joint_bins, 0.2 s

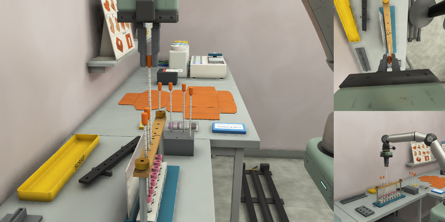R joints -11 26 20 69 -9 86 -60, 550 227 336, 0 0 -100, -100 0 0, 11. Torso joints 533. Camera 451 895 442, 9 -95 -30, -100 -9 0

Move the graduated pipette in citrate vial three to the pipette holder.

128 128 128 108 128 148 125 23 128
